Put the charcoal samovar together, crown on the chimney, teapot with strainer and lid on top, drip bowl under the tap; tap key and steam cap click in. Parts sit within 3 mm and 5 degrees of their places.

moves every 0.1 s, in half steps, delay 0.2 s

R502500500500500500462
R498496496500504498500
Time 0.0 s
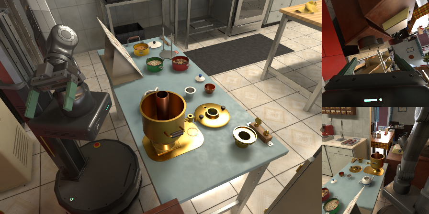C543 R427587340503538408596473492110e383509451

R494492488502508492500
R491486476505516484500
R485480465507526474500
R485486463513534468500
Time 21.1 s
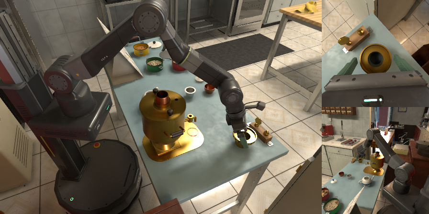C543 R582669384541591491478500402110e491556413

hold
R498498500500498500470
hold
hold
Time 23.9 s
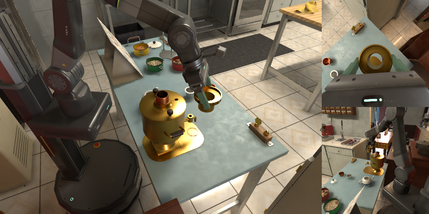C543 R536612381541590489473500404091e438511417

R412440511
R411450515500504500500
R413466517
R425490518500498500500
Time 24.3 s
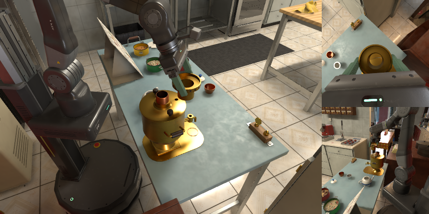C543 R517599382540591487470500405091e416505421

R445512516500494502500
R470522511
R488520506502498500500
R496512502
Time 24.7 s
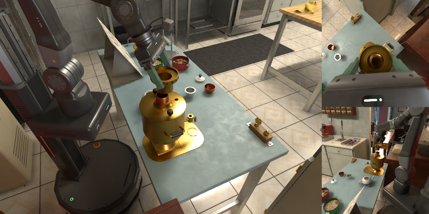C543 R501596386541590487470500404091e399504424

hold
hold
hold
hold
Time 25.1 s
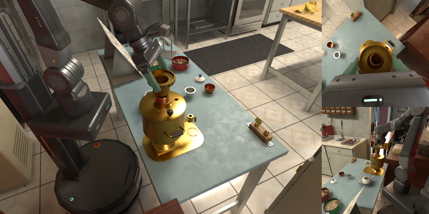C543 R499599387541591488471501404091e399504424

hold
R502500500
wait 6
R498506500498500500500
R498516500
R498528500
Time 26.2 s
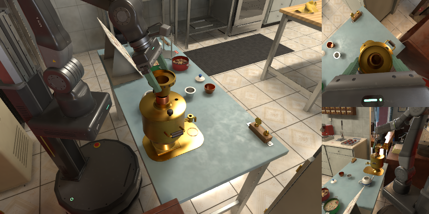C543 R500599387541591488471501404091e399504424

R498536500
R498532500
R498522500
R498514500
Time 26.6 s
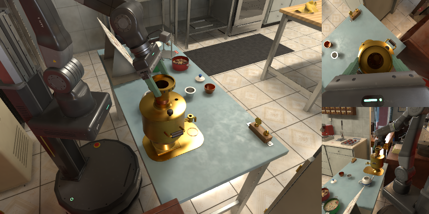C543 R500605386541591488471500404091e402504423

R500508500
hold
hold
R500502500500500500519
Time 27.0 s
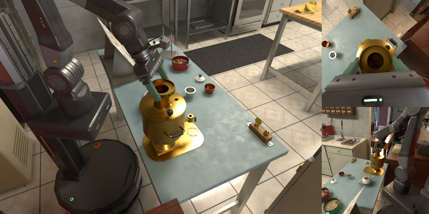C543 R499609386540591488471500404091e405504423

hold
hold
hold
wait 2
R496494502
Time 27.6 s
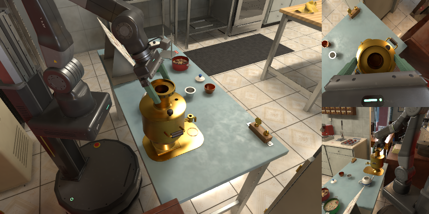C543 R500609386540591488471500404110e405504423

R492484504
R486470506
R480456505
R476454511500502502500
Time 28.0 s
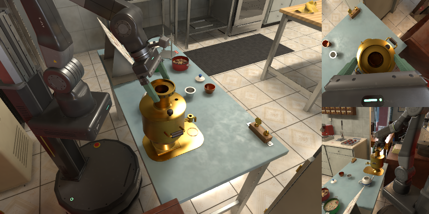C543 R498607387540591488471500404110e403504423

R471466523500506502500
R467484541500512502500
R460500561500522502500
R460520573502528504500
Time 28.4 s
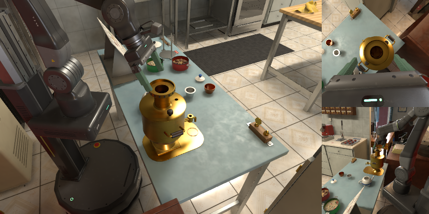C543 R492598392539591486467499406110e390504425

R465544577504532504500
R475562579504534504500
R481570579504534504500
R486572576504534504500
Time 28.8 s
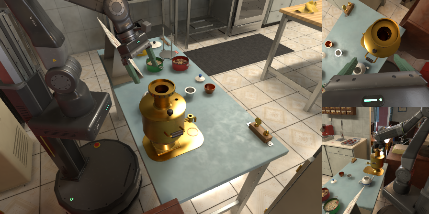C543 R485604406533592479448499415110e385505422

R490572572504534504500
R496572572504534502500
R498574572504532502500
R498578572506528502500
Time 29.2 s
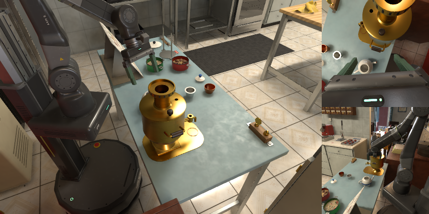C543 R482622425524593472426499433110e403504426

R496580572506522502500
R494580570504518502500
R494580570504514502500
R494576566504512502500
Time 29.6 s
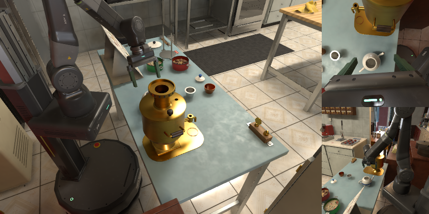C543 R481638440518594470415499448110e422508440

R494568558502508502500
R495552540502506500500
R497534520
R498516506
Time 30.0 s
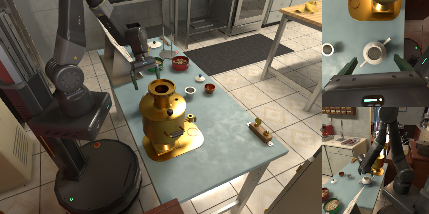C543 R480652452515594470412499453110e433513453

R498506500
hold
hold
hold
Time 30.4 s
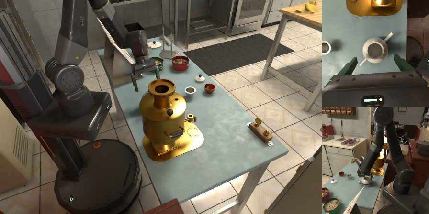C543 R480655453515594470411500454110e436516457

hold
hold
R500498496
hold
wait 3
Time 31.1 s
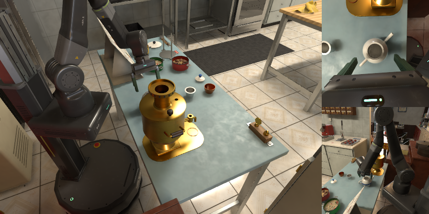C543 R480655453515594471411500454110e436516457

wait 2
R500510496
R502522492
R506536488
R508544486502502500500
R507546484
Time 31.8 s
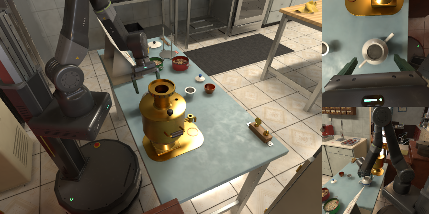C543 R480658452515594471411500454110e439517458

R507544484
R506542486
R504538486
R504532488
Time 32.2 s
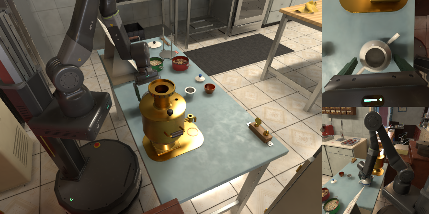C543 R482668449514595471411500455110e449524462

R502524490
R500512496
R498502498
hold
